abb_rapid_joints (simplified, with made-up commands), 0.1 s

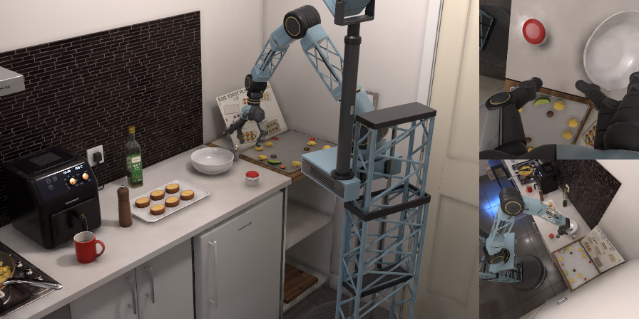R joints -27 35 -15 109 27 42 -39, 646 202 165, -8 14 -99, 85 53 1, 64, tips 0 -45 176, 30 124 157, 0 42 178, -30 124 157. Torso joints 655. Camera -1778 1578 1354, 80 -43 -42, -48 -88 0
MoveAbsJ [-26.6,35.4,-14.9,108.7,26.5,42.3,-38.5], v10, fine, tool0;
g_MoveTo 63.6;
Set_thumb [0.0,-44.6,175.9];
Set_index [30.3,124.2,157.1];
Set_middle [0.0,42.3,178.0];
Set_ring [-30.3,124.2,157.0];
Set_torso [655.0];

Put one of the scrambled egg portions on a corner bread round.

MoveAbsJ [-23.3,35.9,-16.6,108.2,25.3,42.5,-42.3], v400, fine, tool0;
g_MoveTo 64.1;
Set_thumb [0.0,-44.8,176.0];
Set_middle [0.0,43.0,178.4];
Set_ring [-30.3,124.4,156.8];
Set_torso [656.1];
